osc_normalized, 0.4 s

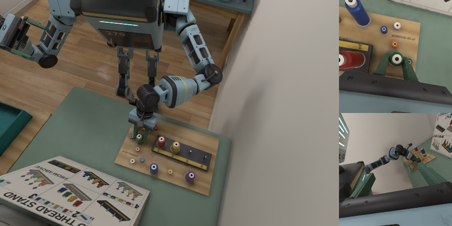R 381 -245 315, 26 96 -11, 89 -28 -36, 110. L 607 147 51, 48 -14 -87, -29 -96 0, 34. Base. Camera 860 259 778, -47 1 -88, -9 99 6

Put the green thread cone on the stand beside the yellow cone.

[0.000, 0.000, 0.000, 0.000, 0.000, 0.000, -1.00, 0.008, 0.047, 0.304, -0.001, 0.000, 0.007, 1.00, 0.000, 0.000, 0.000]
